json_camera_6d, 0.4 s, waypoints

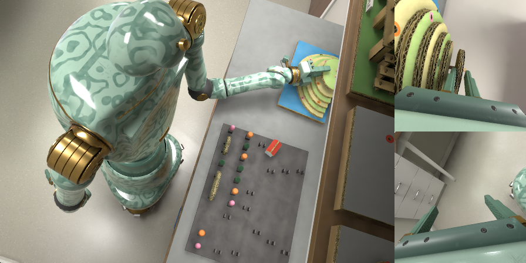R -603 169 1383, -63 -43 65, 76 -13 64, 110. L 498 -237 1214, 97 -16 16, 11 -32 -94, 20. Base. Camera 1945, 11 -34 -93
{"right": {"position": [-0.603, 0.169, 1.383], "rotation": [0.190, -0.894, -0.405, 0.757, -0.130, 0.641], "gripper": 0.110}, "left": {"position": [0.498, -0.237, 1.214], "rotation": [-0.202, -0.933, 0.299, 0.106, -0.325, -0.940], "gripper": 0.020}, "base": [0.000, 0.000, 0.000]}

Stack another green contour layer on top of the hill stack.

{"right": {"position": [-0.603, 0.169, 1.383], "rotation": [0.189, -0.894, -0.405, 0.757, -0.130, 0.641], "gripper": 0.110}, "left": {"position": [0.482, -0.243, 1.216], "rotation": [-0.199, -0.932, 0.304, 0.104, -0.329, -0.939], "gripper": 0.020}, "base": [0.000, -0.001, -0.001]}
